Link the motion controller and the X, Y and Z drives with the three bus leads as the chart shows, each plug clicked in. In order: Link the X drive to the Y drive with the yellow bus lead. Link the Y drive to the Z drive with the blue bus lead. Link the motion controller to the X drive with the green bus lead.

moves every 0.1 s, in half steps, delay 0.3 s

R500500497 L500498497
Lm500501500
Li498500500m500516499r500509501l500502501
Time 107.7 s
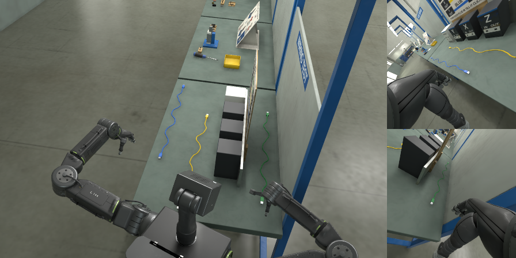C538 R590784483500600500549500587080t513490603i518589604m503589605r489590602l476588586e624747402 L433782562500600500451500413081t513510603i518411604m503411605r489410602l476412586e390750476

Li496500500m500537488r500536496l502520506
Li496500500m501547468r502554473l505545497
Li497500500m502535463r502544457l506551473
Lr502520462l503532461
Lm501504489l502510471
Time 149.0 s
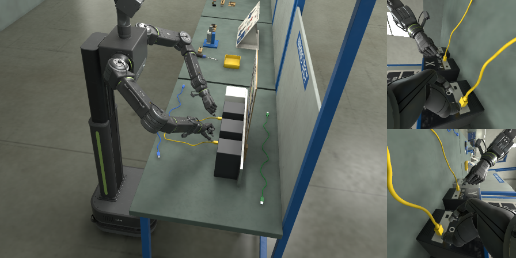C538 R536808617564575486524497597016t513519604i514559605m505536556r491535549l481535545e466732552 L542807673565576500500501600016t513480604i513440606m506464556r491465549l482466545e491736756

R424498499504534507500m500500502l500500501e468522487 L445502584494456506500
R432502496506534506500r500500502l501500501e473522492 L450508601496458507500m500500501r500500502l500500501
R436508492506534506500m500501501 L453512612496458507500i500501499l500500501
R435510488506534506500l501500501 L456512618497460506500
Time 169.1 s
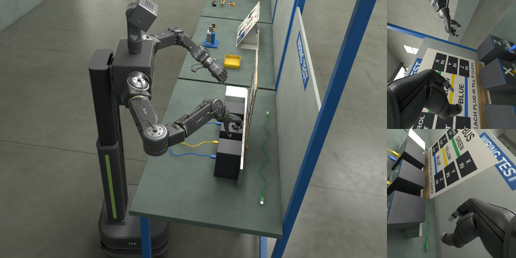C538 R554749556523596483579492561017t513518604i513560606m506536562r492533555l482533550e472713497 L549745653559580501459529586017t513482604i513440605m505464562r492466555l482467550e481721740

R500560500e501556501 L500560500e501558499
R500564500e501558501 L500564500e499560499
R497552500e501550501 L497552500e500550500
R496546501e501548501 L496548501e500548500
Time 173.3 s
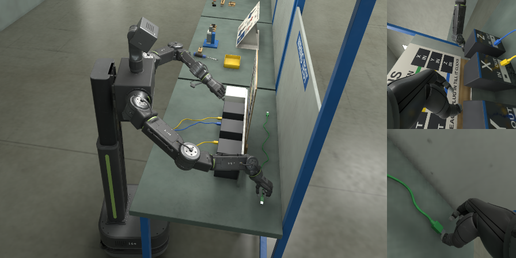C538 R595821528496598483598500480017t513518604i513560606m506536562r492533555l482533550e502758524 L548769653559580501459529586017t513482604i513440605m505464562r492466555l482467550e481745740

R498530507
R499524504
R499514501
R497506500
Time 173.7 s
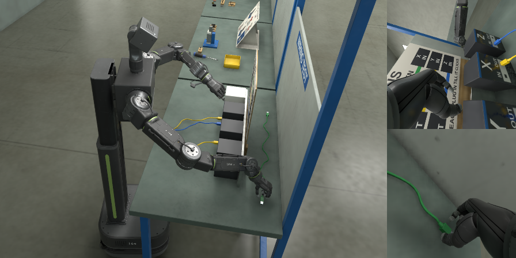C538 R596826531497599483598500480017t513518604i513560606m506536562r492533555l482533550e504760527 L549769653559580501459529586017t513482604i513440605m505464562r492466555l482467550e481745740

hold
hold
hold
hold
R497500500
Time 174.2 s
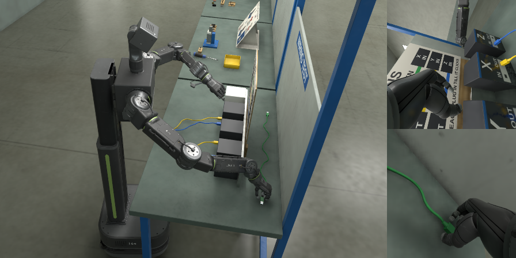C538 R596829532497599483598500480017t513518604i513560606m506536562r492533555l482533550e504762529 L548769653559580501459529586017t513482604i513440605m505464562r492466555l482467550e481745740

Ri500500499
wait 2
R497500500t500501500
Rt501507499i501494499m500500499r500501500l500500499
Rt501511498i501490498m500500497r500500498l500500498
R497498500t501515497i501486497l501500498
Rt501514497i501487497m500500497r500500498l501500498
Rt501512497i502489497m500500497r500500498l501500498
Rt501512496i502488496r500500498l500500498
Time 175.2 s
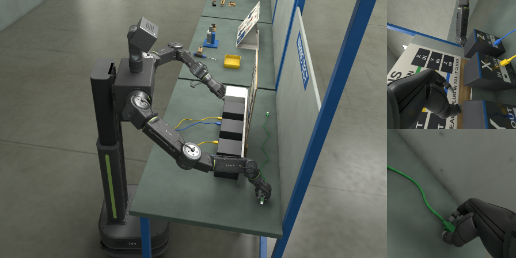C538 R596829532497599483598500480010t513523603i514555604m506537561r492534554l482533549e504762529 L548769653559580501459529586017t513482604i513440605m505464562r492466555l482467550e481745740

Rt501513496i502487496m500500497r500500498l500500498
Rr500500498l500500498
Rt501513496i502486496m500500498r500500498
Rt501515495i502486495m500500498r500500498l500501498
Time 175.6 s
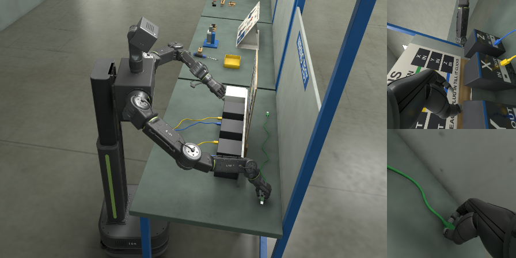C538 R596829532497599483598500480004t513528603i514551604m506537557r492533552l483533546e504762528 L548769653559580501459529586017t513482604i513440605m505464562r492466555l482467550e481745740

hold
hold
Ri503485494m500501499r499501499l500501499
hold
hold
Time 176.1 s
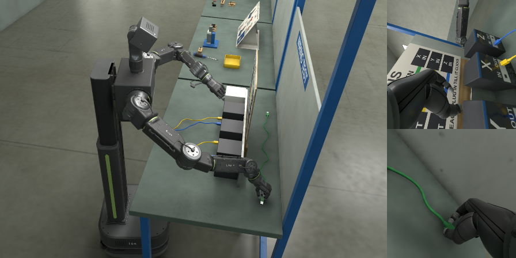C538 R596829532497599483598500480003t513528603i513551604m506537554r492533549l482534544e504762528 L548769653559580501459529586017t513482604i513440605m505464562r492466555l482467550e481745740

hold
R492498483516500499500r500501499
R487496463528498495500
R483494436521498496500
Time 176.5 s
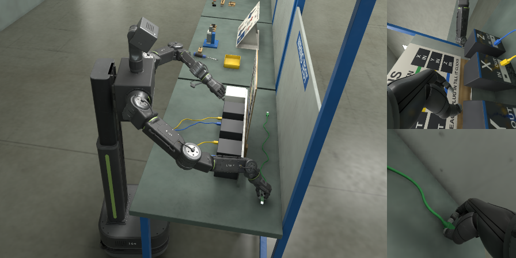C538 R596829532497599483598500480004t513528603i514551604m506538553r491534548l482535543e504762528 L548769653559580501459529586017t513482604i513440605m505464562r492466555l482467550e481745740

R482496418506498497500
R483498413490498501500
R486498416483498503500
R490498429483498503500
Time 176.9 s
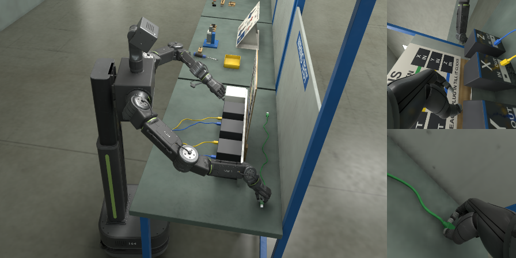C538 R594828525499600494598500481004t513528604i514551604m506538553r492535547l482535543e501762524 L548769653559580501459529586017t513482604i513440605m505464562r492466555l482467550e481745740

R491498442486498503500
R494498465
R495496483t503515495r500501500
R496496496497500500500
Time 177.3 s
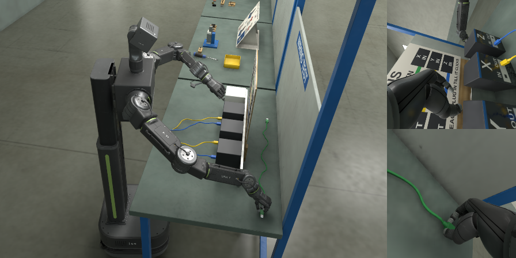C538 R592828511497599486598500482004t513528604i514551604m506538553r492535547l482535543e499761522 L549769653559580501459529586017t513482604i513440605m505464562r492466555l482467550e481745740

hold
R499498501
hold
hold
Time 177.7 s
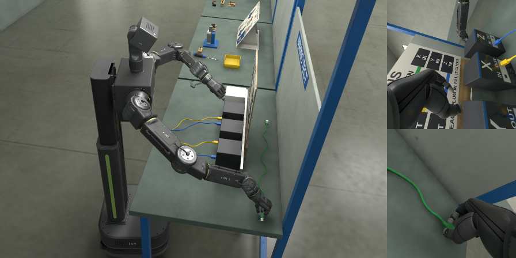C538 R592828507497599483598500482004t513528604i514551604m506538553r492536547l482535543e499761521 L548769653559580501459529586017t513482604i513440605m505464562r492466555l482467550e481745740

hold
Rt502511496i501489496
Rt500504499i500496499
Rt500499500i500501500
Rt500499500i500501500
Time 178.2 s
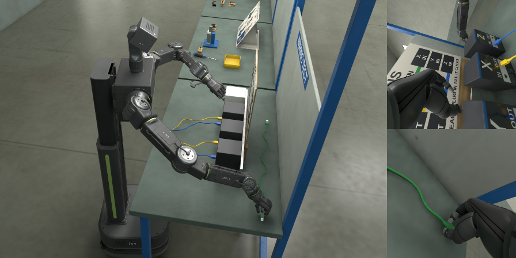C538 R592828507497598483598500482004t514528604i514551604m506538553r492536547l482535543e499761522 L548769653559580501459529586017t513482604i513440605m505464562r492466555l482467550e481745740

Rt500498500i500502500
Rt500498500i500502500
Rt500494500i500505500m500500501r500499501l500500501
Rm500499505r500498503l501498502
Rt499495500i499504500m500500505r500499505l500498504
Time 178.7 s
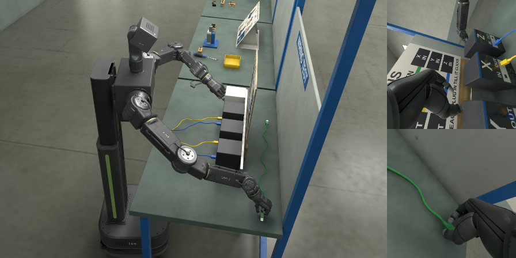C538 R592828507497598483598500482007t513525604i514553605m506538553r492536547l482535543e499761522 L548769653559580501459529586017t513482604i513440605m505464562r492466555l482467550e481745740

Ri499503501m500500505r500499504l500499503
R496496501499500501500m499500505l500500502
R496484504486500503500r500500502l500500501
R498470507472500505500t500500501r500500502l500500501e508480500
